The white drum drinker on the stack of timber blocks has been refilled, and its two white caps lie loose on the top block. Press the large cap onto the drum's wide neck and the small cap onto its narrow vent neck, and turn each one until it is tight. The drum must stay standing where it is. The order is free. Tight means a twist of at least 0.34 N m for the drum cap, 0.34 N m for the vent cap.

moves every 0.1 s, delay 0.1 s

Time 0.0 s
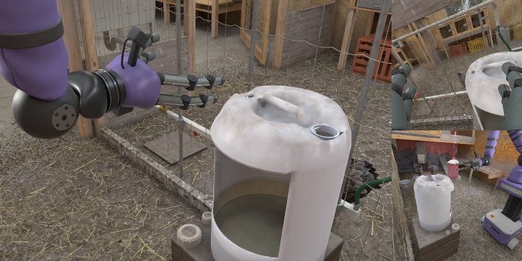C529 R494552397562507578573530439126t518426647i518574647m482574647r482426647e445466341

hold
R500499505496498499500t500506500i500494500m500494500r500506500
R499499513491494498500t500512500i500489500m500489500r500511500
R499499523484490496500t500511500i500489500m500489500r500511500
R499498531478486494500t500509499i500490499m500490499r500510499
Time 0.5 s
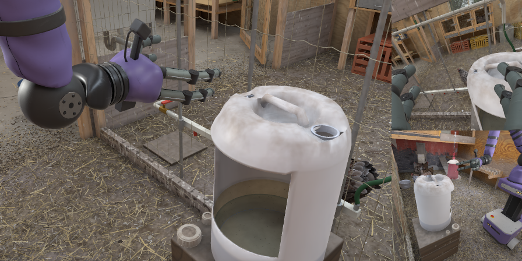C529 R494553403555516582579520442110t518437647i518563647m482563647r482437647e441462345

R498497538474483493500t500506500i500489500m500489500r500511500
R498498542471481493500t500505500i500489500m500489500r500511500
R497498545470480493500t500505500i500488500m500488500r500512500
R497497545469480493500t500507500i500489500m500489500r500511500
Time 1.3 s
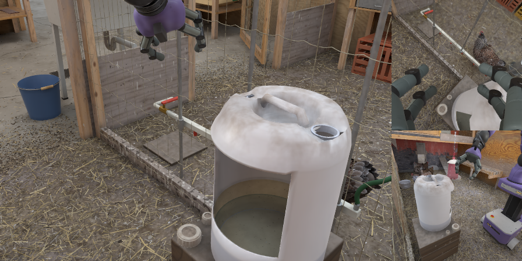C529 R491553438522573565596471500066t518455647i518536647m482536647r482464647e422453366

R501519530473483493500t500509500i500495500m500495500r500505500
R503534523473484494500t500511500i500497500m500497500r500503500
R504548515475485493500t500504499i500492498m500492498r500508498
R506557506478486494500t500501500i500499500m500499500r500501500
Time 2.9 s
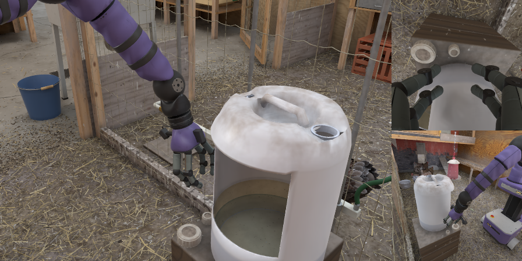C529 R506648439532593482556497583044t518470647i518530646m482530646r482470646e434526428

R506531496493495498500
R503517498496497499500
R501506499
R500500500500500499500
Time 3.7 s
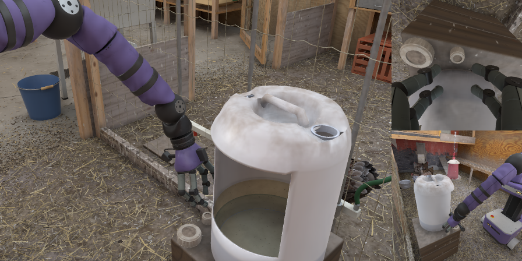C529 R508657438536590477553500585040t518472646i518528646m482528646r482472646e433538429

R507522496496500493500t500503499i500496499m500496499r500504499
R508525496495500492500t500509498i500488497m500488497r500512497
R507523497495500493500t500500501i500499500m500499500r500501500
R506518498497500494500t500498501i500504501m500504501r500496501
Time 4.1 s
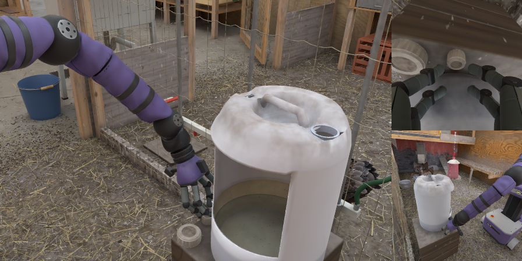C529 R511666436545585471553501584028t518477645i518521645m482521645r482479645e429554430

R503510499
R501503499499500499500
hold
hold
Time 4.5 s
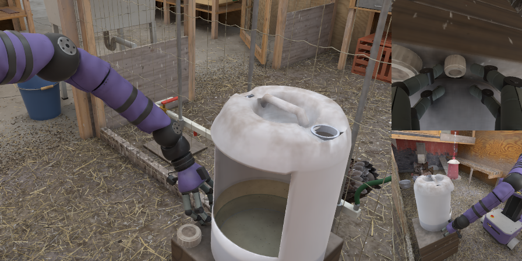C529 R512669436547583470553500585038t518473646i518527646m482527646r482473646e428559429

hold
R500500500
Rt500503500i500497500m500497500r500503500
R501500499t500504500i500496500m500496500r500504500
Rt500504500
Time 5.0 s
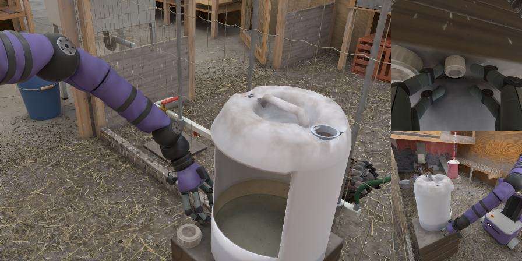C529 R512669436547583470554500584033t518476646i518525646m482525646r482475646e428559429

Rt500504500i500496500m500496500r500504500
Rt500504500i500496500m500496500r500504500
hold
R499499501i500497499
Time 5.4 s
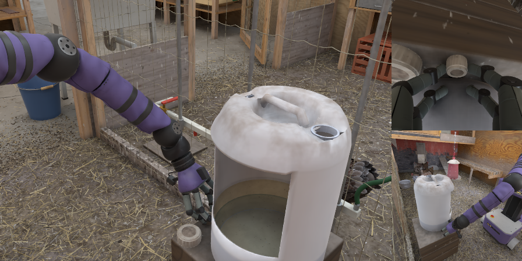C529 R512669436547583470554500584028t518479647i518523646m482521646r482479646e428559429

Rt500505498i500492497m500494498r500506498
Rt500509497i500487496m500489496r500511496
hold
Rt500510497i500486496m500493498r500507498
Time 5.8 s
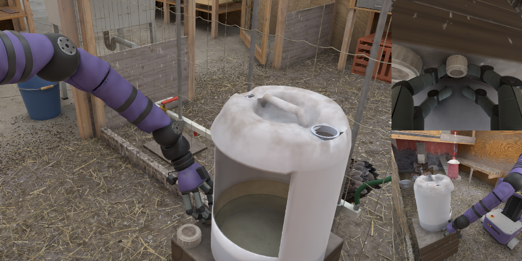C529 R512668436547583470554500584026t518480646i518521646m482511643r482489643e428559429

hold
hold
Rt500509497i500488497m500500501r500500501
Rt500508497i500489497m500502501r500498501
R499497500t500507498i500491498m500503501r500497501
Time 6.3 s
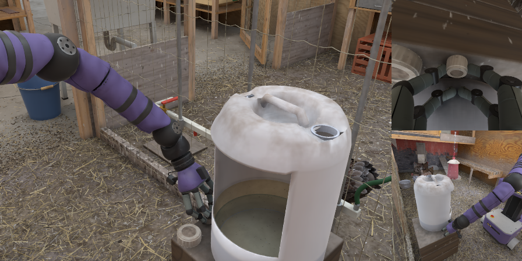C529 R512668436547583470554500584026t518480646i518522646m482510643r482490643e428559429

R497488502t500506498i500492498m500504501r500496501
R495478504m500504501r500496501
R493467505t500505499
R492458506t500506498i500490497m500500501r500500501
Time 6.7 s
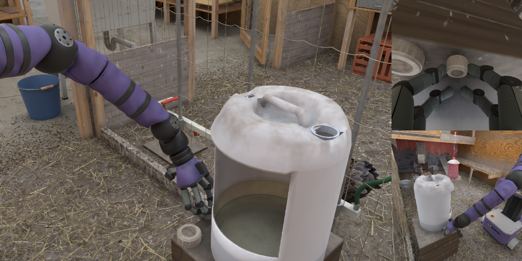C529 R510662437547583470553500585026t518480646i518522646m482513644r482487644e425549433

R492450506t500508497i500488496m500497499r500503499
R493444505501501501500i500489497
R496441503501502501500i500490497m500499499r500501499
R498441502501502502500t500507498m500501500r500499500e492453498
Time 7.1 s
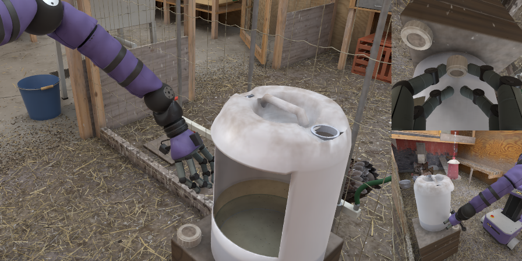C529 R507638439546584471554499584026t518480646i518522646m482511643r482489643e421527435

R498441501500502502500e492455495
R498441501500502502500e493455491
R499441502501502502500i500489497m500499500r500501500
R499441502501502502500
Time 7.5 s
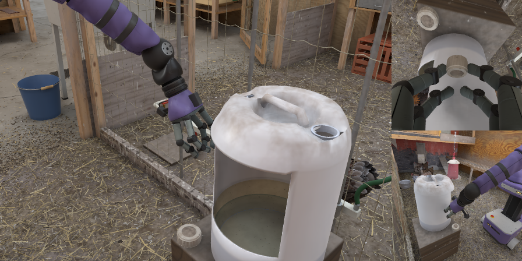C529 R506609440543586471556500583026t518480646i518522646m482512643r482488643e418507431

R498440501501502501500
R498440501501502501500i500490497
R499441501501502502500t500507498i500491498m500501501r500499501
R501442501500502502500t500506498m500502501r500498501
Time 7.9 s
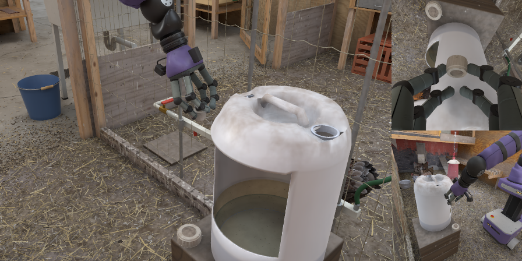C529 R505586441541587472558499581026t518480646i518522646m482511643r482489643e415490424

R507443497500503501500i500492498
R516449492500503500500t500505499i500492498m500502501r500498501e506487488
R532463485498504498500i500493498
R542479481497504497500m500502500r500498500
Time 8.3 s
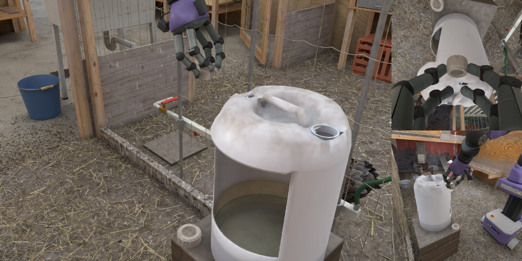C529 R513561438539587469562500578026t518479647i518522646m482514645r482486645e418484419

R544491479497503497500t500504498i500494498m500503500r500497500
R538496482497503497500t500503499i500495499m500503501r500497501
R529499487498502497500t500504499
R520500490499501497500t500507498i500491497m500497499r500503499
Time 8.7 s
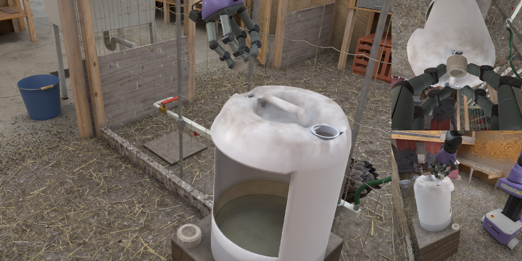C529 R530558430541584464566501575027t518479647i518522647m482517645r482483645e430491417

R510499495t500509497i500488496m500494497r500507497
Rt500508498i500489497m500495498r500505498
hold
Rt500507498i500490498m500500501r500500501
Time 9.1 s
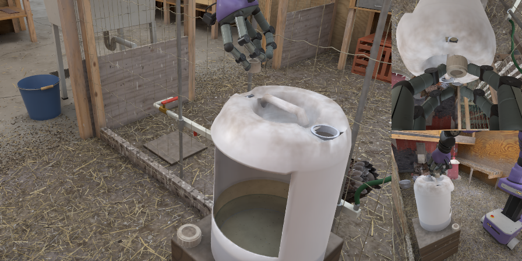C529 R532558428542583463566500575026t518480647i518522646m482512643r482489643e432492416

R500502499499500500500t500505498i500492498m500503501r500497501
R501510497498500501500t500504499i500494499m500504502r500496502
R501517496497500502500i500495499m500505502r500495502
R501518497497500502500t500503499r500496501
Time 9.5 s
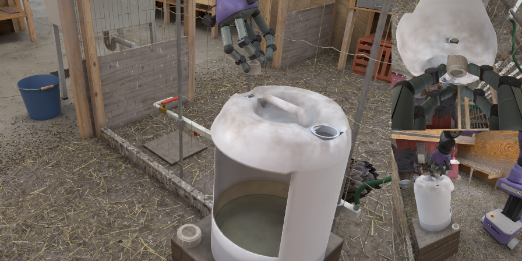C529 R533561428541583462566502575027t518480647i518522647m482515645r482486645e433495417

R501516498498500501500i500496499m500503501r500497501
R501514498r500498500
R500512498
R500509500t500504499i500495499m500499500r500501500
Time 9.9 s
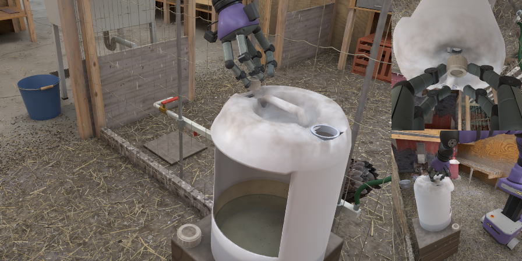C529 R533568427540582459566505575027t518479647i518523647m482518646r482482646e434498418

R499507501t500505499i500493498m500498499r500502500
R499505500i500492498m500497499
R500504500500502500500i500493498m500499499
R499502500500507500500t500504499i500496499m500501500r500499500
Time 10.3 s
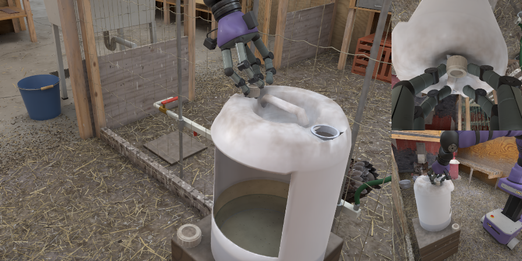C529 R533571427540582459566505575026t518479647i518521647m482516645r482484646e435499419

R499502499500513500500i500497499m500502501
R500501499500516500500t500502499m500502501r500498500
R500499500500515500500i500496499m500502500r500498500
R500497500500509500500i500496499m500501500r500499500
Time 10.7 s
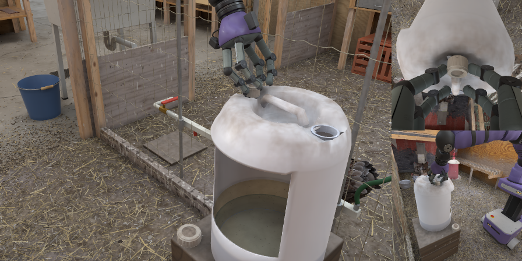C529 R532571426530582452581505559027t518479647i518523647m482518646r482482646e441507418

R500497500t501505499i500493499m500499500r500502500
R500497500t501508497i500490497m500494498r500506498
Rt500509497i500488497m500493498r500507498
Rt500507498i500491498m500497499r500503499
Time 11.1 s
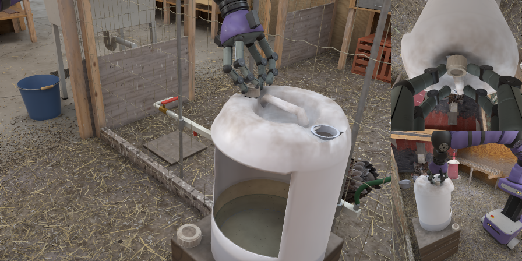C529 R532570426529582451582505557026t519479647i518522647m482515645r482485645e442508418

Rt500506498i500493498m500501500r500499500
Rt500504499i500496499
Rt500501499i500499499m500501500r500499500
R500499499t500500499i500501500
Rt500499500i500501500m500501500r500499500
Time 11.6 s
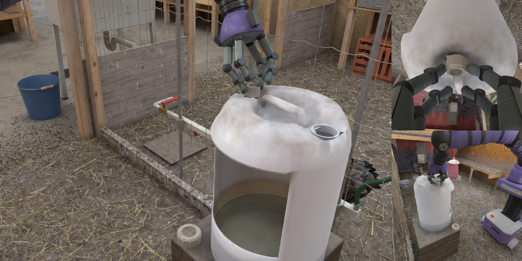C529 R533570426529582451582505557029t519478647i518523647m482514644r482486644e442508418

Rt500499500i500502500m500502500r500498500
Rt500498500i500503500m500503500r500497500
Rt500497500i500504500m500504500r500496500
Ri500501500m500506501r500494501
Rt500499500m500506502r500494502
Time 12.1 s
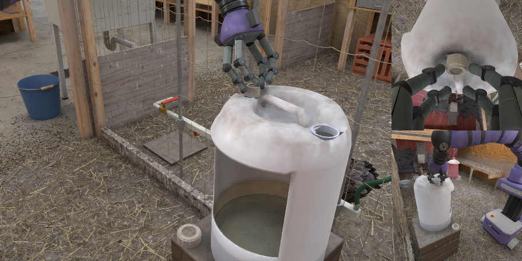C529 R533570426529582451582505557035t519475647i518526647m482519645r482482645e442508418

Rm500505502r500494502
R500498500m500504501
R500496499
R501493498499497502500
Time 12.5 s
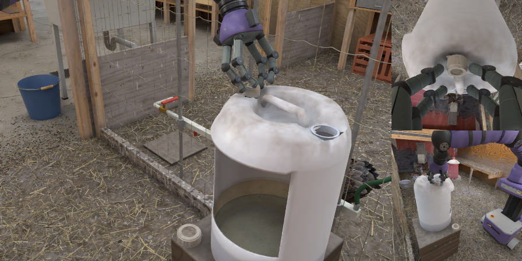C529 R532570427529582451582505557035t519474647i518525647m482524646r482476646e442508418

R503492500497488508500r500499500
R505493502497478515500
R504496503499467522500
R501498503502460527500
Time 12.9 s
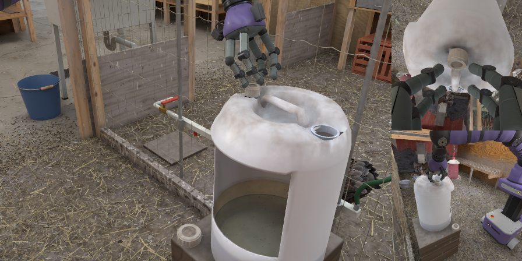C529 R534567427527585455564520575035t519474647i518525647m482525646r482475646e446506413

R499501503506456527500
R497503501510453526500
R495503499513452523500e512481473
R496504500513451519500
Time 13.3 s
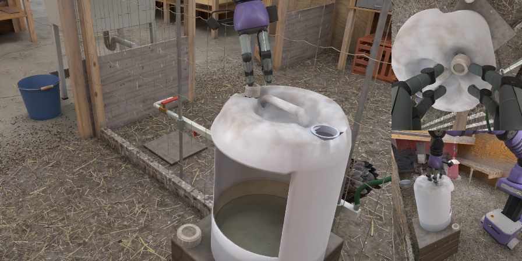C529 R533568428513597479492522597035t519474647i518525647m482525646r482475646e452498402

R496503500511450514500
R498502499509449510500
R498501499505449506500
R499501499502453503500
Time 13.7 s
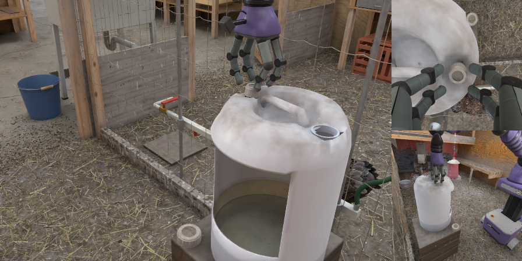C529 R531570429501600499424502565035t519474647i518525647m482525646r482475646e457495392

R499501499501460501500
R501503499500471500500
R500503500500485500500
R500504499
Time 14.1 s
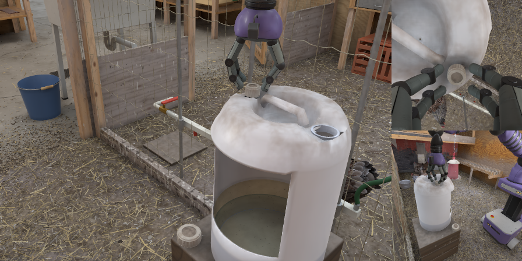C529 R531571429500600500401500516035t519474647i518525647m482525646r482475646e458496390

hold
hold
hold
hold
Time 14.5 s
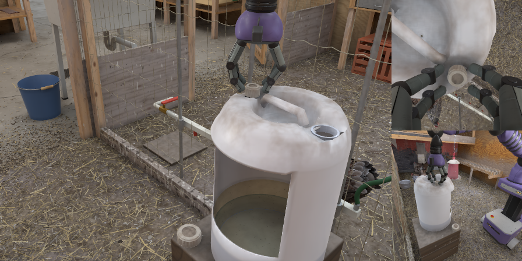C529 R531572429500600500401500516034t518475647i518525647m482525646r482475646e458496390

hold
hold
R502499498
R504499497
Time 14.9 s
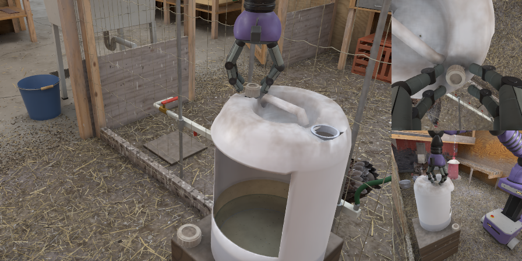C529 R531571429500600500401500516035t518475647i518525647m482525646r482475646e459496390

hold
Rt500499500
hold
hold
